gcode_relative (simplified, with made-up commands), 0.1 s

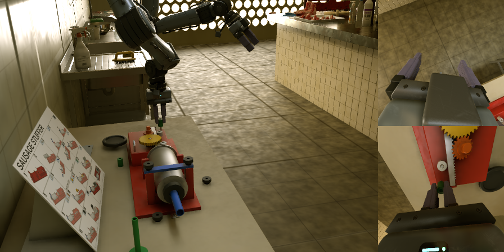R 171 -97 113, 0 0 -100, -87 -50 0, 18. L 466 275 347, 64 6 -77, -3 -99 -10, 94. Base. Camera 750 -1401 643, -31 88 -37, 95 32 -4

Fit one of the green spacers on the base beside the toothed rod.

T1 G91 G1 X0.2 Y0.1 Z-1.9 A0.0 B0.0 C0.0 S7.5
